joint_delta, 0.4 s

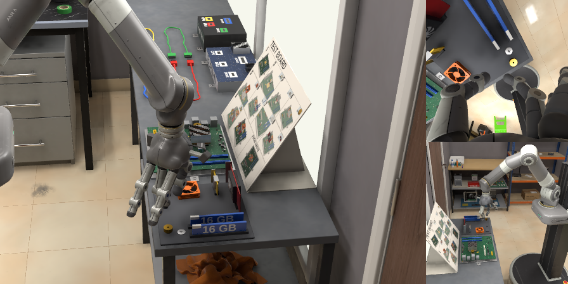R joints -26 39 -51 114 27 55 70, 531 -127 87, 0 1 -100, -69 -72 -1, 28, tips 0 -27 176, 30 124 157, 0 24 178, -30 125 157. Torso joints 737. Camera 272 -1519 1106, 21 83 -52, 97 -23 3

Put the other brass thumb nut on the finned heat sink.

R571505521511515468416500t500500500i500500500m500500500r500500500
